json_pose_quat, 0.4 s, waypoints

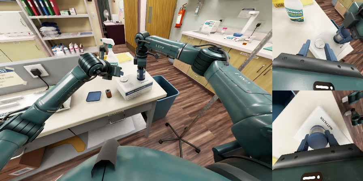R 590 -170 112, 0 0 -100, -97 26 0, 54. L 569 -22 163, 68 -39 -62, -51 -86 -1, 49. Base. Camera 110 -20 438, 71 -18 -68, -24 -97 0
{"right": {"position": [0.590, -0.170, 0.112], "rotation": [0.000, -0.608, 0.794, 0.001], "gripper": 0.054}, "left": {"position": [0.569, -0.022, 0.163], "rotation": [0.109, 0.867, -0.239, 0.424], "gripper": 0.049}, "base": [0.000, 0.000, 0.000]}

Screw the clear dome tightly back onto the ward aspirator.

{"right": {"position": [0.589, -0.162, 0.111], "rotation": [0.000, -0.381, 0.924, 0.000], "gripper": 0.052}, "left": {"position": [0.569, -0.021, 0.163]}}
